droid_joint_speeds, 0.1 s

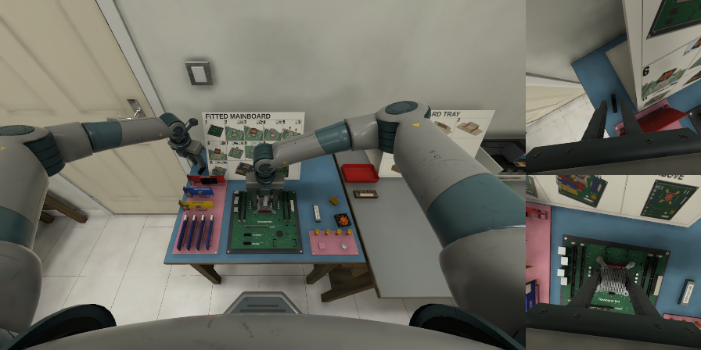R joints 81 15 -112 102 -105 69 -89, 515 -7 51, 0 0 -100, 0 -100 0, 63. L joints 78 41 -102 80 -102 57 -156, 717 295 56, 20 -7 -98, -35 -94 0, 29. Torso joints 804. Base. Head 0 52. Camera 132 2 722, 61 0 -79, 0 -100 0

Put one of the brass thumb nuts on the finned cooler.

[0.18, 0.07, 0.10, 0.18, 0.16, 0.12, 0.03, 0.51, 0.00, 0.00, 0.00, 0.01, 0.00, 0.00, 0.00, 0.77, 0.000, 0.000, 0.000, 0.00, 0.00, 0.00]
